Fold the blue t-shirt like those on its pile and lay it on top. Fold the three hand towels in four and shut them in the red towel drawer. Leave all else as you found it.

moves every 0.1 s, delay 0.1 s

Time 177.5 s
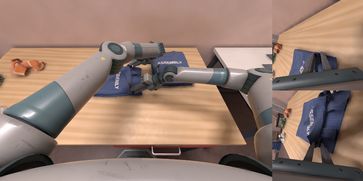C555 R495647354428569509570571511029e621583319 L492646415439572532579555526026e476568336 E500555

R516490498500501494500 L512479493499504489505e473472513
R519489498500501493500 L506471493498505487500e460464516
R519488498500501492500 L500465493497506485500e450458516
R520486498500501492500 L496461494496506485500
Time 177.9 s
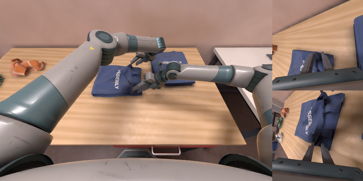C555 R500644353433574509574566510030e623579318 L496640413449579534586546521033e468559340 E500555

R520485499500501492500 L493459495496506485503
R520484498500501491500 L492462495496506485500
R520483499500501491500e505477503 L491466495496506485500
R519482498500501491500e505476503 L489472496497505486500
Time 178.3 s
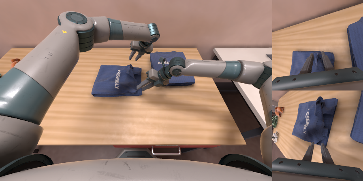C555 R507640353440579510580559509030e626573318 L494628412465587534594532514036e451547344 E500555

R518482498500501491500 L486476496497504489500
R517482499500501491500 L483480496498503491500
R517482499500501491500 L480482496498502492500
R516482499500501491500 L475483496498502492500
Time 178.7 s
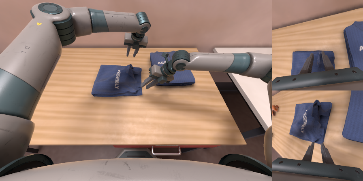C555 R513634353448585511585551508030e628566319 L490620411478592533597521508036e436541344 E500555

R515481499500501491500 L471484496498502492503e458491494
R514481499500501491500 L466486496498502493500
R514481499500501490500 L462486496498502493500
R514481500500501490500 L459487496498502493500
